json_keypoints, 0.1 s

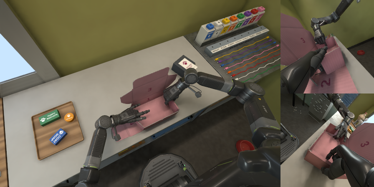R 464 -131 47, -1 -3 -100, -1 100 -2, 11, tips 17 26 124, 19 59 123, 6 45 58, -11 42 57, -22 42 51. L 456 94 14, -15 -45 -88, -16 89 -43, 0, tips 55 -103 76, 26 -141 100, 5 -54 123, -13 -61 121, -40 -122 86. Base. Camera 204 241 859, 42 -26 -87, -46 -89 4
{"right": {"points": [464.7, -127.6, 167.2, 463.9, -146.0, 47.6, 463.6, -115.2, 46.9], "thumb": [17.4, 25.9, 124.1], "index": [18.7, 58.6, 123.0], "middle": [6.4, 44.9, 57.7], "ring": [-10.6, 41.9, 56.9], "little": [-21.8, 41.9, 50.8]}, "left": {"points": [473.5, 148.0, 120.0, 454.0, 102.6, 10.1, 457.1, 84.8, 18.7], "thumb": [54.9, -103.2, 76.2], "index": [26.5, -140.9, 100.4], "middle": [4.5, -53.8, 122.7], "ring": [-12.5, -61.5, 121.4], "little": [-40.0, -122.3, 86.1]}, "base": [0.0, 0.0, 0.000]}

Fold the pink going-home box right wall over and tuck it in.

{"right": {"points": [467.9, -115.6, 165.3, 467.1, -126.1, 45.3, 467.0, -106.1, 45.2], "thumb": [17.8, 50.7, 116.2], "index": [19.0, 57.9, 123.2], "middle": [7.2, 42.3, 55.9], "ring": [-10.7, 42.8, 56.9], "little": [-21.2, 41.3, 51.2]}, "left": {"points": [473.1, 147.5, 113.7, 451.3, 103.0, 4.0, 454.5, 85.1, 12.4], "thumb": [55.0, -103.5, 76.4], "index": [26.6, -141.6, 99.3], "middle": [4.6, -57.8, 124.7], "ring": [-12.5, -61.3, 121.3], "little": [-40.1, -122.0, 86.4]}, "base": [0.0, 0.1, 0.000]}
